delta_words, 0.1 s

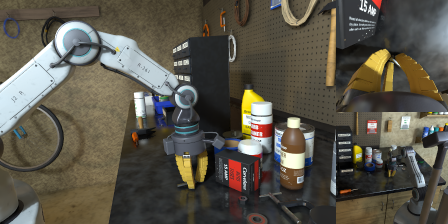R 45 317 558, 5 100 1, -24 2 -97, 15. Camera 324, -2 20 98, 100 8 0

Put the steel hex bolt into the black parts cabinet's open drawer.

R right 2 down 3 near 4 tipaway 0 close 7
